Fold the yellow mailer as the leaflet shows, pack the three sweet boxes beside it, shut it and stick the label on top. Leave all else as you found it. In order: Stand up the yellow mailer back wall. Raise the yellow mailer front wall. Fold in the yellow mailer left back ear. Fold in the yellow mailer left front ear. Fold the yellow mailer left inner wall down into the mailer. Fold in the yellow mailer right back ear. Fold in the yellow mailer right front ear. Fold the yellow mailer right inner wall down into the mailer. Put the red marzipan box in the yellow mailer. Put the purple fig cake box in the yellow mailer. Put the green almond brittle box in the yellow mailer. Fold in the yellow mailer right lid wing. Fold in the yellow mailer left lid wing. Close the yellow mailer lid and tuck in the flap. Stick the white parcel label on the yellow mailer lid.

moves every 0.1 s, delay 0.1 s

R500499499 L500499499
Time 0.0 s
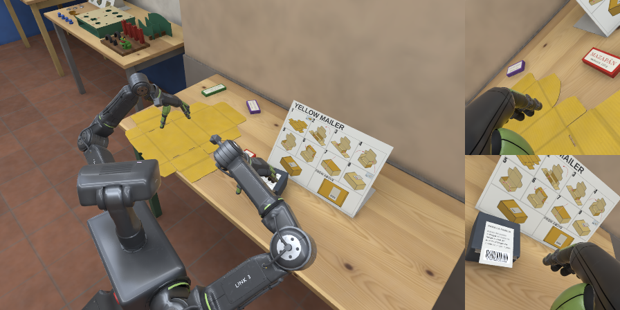C544 R513699421500600500583500556096t515488623i521606624m504606625r487607622l472604602e531664340 L440701508501600500417500444096t515512623i521394624m504394625r487393622l472396602e366702476

R500498499 L500497499
R500493499e500494501 L500493499e500495500
R500487498e500487501 L500487498e500489500
R501482498e500482501 L501481498e500484500
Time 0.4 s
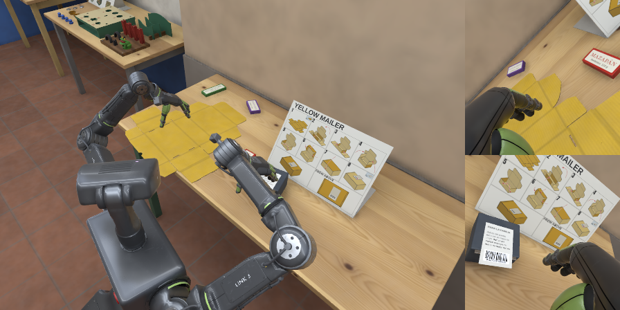C544 R513696421500600500583500556096t515488623i521606624m504606625r487607622l472604602e531661340 L440698508501600499417500444096t515512623i521394624m504394625r487393622l472396602e365699476

R501478499e499479501 L501477499e500479500
R500474499e498477501 L500473499e499474499
R500476499e498478501 L500475499e500476499
R500479499e499480501 L500478499e500481500
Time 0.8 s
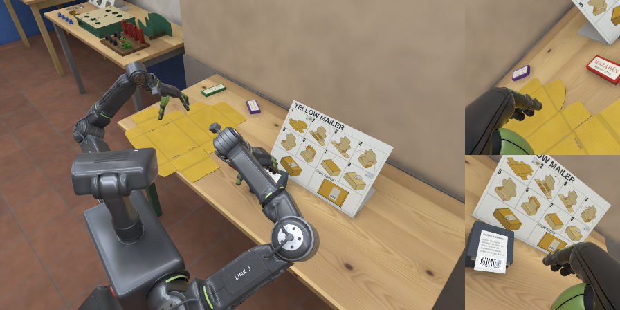C544 R513687421500600500583500556096t515488623i521606624m504606625r487607622l472604602e530654340 L440688508501600500417500444096t515512623i521394624m504394625r487393622l472396602e365690476

R500479499e500481501 L500480499e500482500
R500480499e500481501 L501480499e500483501
R500480499e500480501 L501479499e501482501
R500479498e500479501 L500479499e500481500
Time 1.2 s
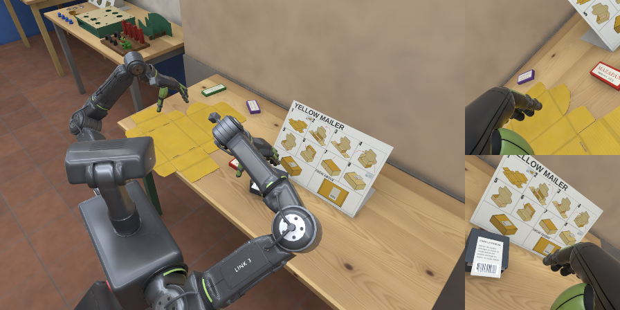C544 R513678421500600500583500556096t515488623i521606624m504606625r487607622l472604602e530645340 L440680508501600499417500444096t515512623i521394624m504394625r487393622l472396602e365681476

R500479498e500479501 L500478499e500481500
R500479498e500479501 L500478498e501481501
R500478499e499478501 L500477498e500480500
R500478499e499479501 L500477499e500481500
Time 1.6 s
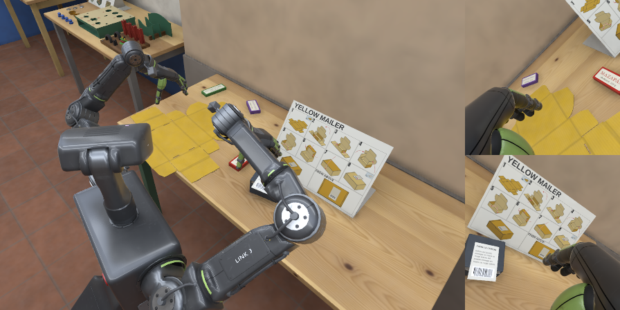C544 R513669421500600500583500556096t515488623i521606624m504606625r487607622l472604602e530636340 L440671508501600499417500444096t515512623i521394624m504394625r487393622l472396602e365672476

R500479498e499480501 L500479499e500481500
R500480498e500481501 L500480498e500482500
R500479498e500480501 L500478498e500481500
R499480499e500480502 L500479499e501483501
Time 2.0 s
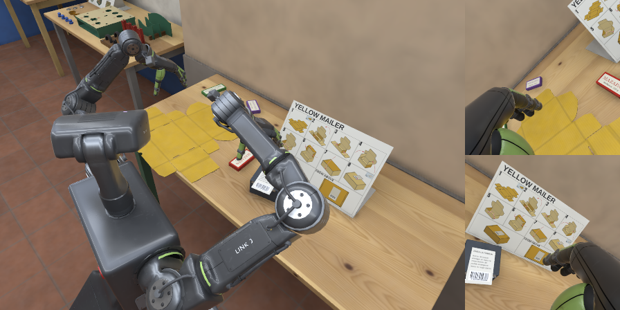C544 R514659421500600500583500556096t515488623i521606624m504606625r487607622l472604602e530625340 L440661508501600499417500444096t515512623i521394624m504394625r487393622l472396602e365661476

R499483499e500480502 L499483499e501487502
R500489498e501485501 L499489498e501493501
R500494498 L500493498e500497501
hold
